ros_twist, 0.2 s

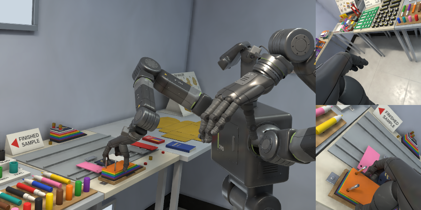R 461 -142 49, -2 -2 -100, 67 -74 0, 60, tips 15 9 125, 24 83 125, 6 84 126, -10 42 56, -22 41 51. L 382 494 354, 0 0 -100, -100 0 0, 96, tips 15 12 123, 21 -106 124, 4 -106 125, -13 -107 122, -28 -104 102. Base. Camera 788 1195 556, -32 -93 -19, -95 31 10

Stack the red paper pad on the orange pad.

right_twist: {linear: {x: 0.000, y: 0.000, z: 0.000}, angular: {x: 0.00, y: 0.00, z: 0.00}}
right_gripper: {position: 0.062}
right_thumb: {thumb_x: 0.000, thumb_y: 0.007, thumb_z: 0.000}
right_index: {index_x: 0.000, index_y: 0.000, index_z: 0.000}
right_middle: {middle_x: 0.000, middle_y: 0.000, middle_z: 0.000}
right_ring: {ring_x: 0.001, ring_y: -0.006, ring_z: 0.011}
right_little: {little_x: 0.000, little_y: 0.000, little_z: 0.000}
left_twist: {linear: {x: 0.000, y: 0.000, z: 0.000}, angular: {x: 0.00, y: 0.00, z: 0.00}}
left_gripper: {position: 0.096}
left_thumb: {thumb_x: 0.000, thumb_y: 0.000, thumb_z: 0.000}
left_index: {index_x: 0.000, index_y: 0.000, index_z: 0.000}
left_middle: {middle_x: 0.000, middle_y: 0.000, middle_z: 0.000}
left_ring: {ring_x: 0.000, ring_y: 0.000, ring_z: 0.000}
left_little: {little_x: 0.000, little_y: 0.000, little_z: 0.000}
cmd_vel: {linear: {x: 0.000, y: 0.000}, angular: {z: 0.00}}
